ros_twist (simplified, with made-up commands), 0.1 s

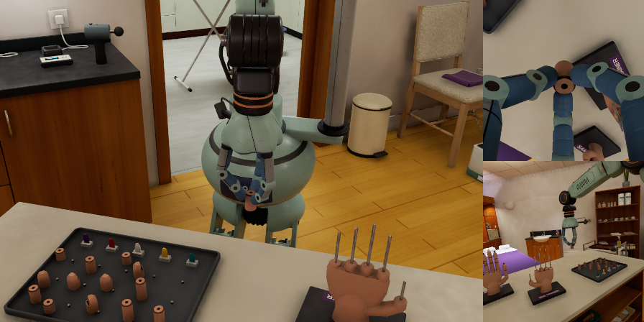R 513 115 247, 0 0 -100, -32 95 0, 13, tips 0 -14 146, 13 7 146, -13 7 146. Base. Camera 1192 267 684, -85 -21 -48, -25 97 1

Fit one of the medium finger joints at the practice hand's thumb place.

twist: {linear: {x: 0.012, y: 0.215, z: 0.135}, angular: {x: 0.03, y: 0.02, z: 0.26}}
gripper: {position: 0.000}
thumb: {thumb_x: 0.000, thumb_y: 0.000, thumb_z: 0.000}
index: {index_x: 0.000, index_y: 0.000, index_z: 0.000}
middle: {middle_x: 0.000, middle_y: 0.000, middle_z: 0.000}
cmd_vel: {linear: {x: 0.000, y: 0.000}, angular: {z: 0.00}}
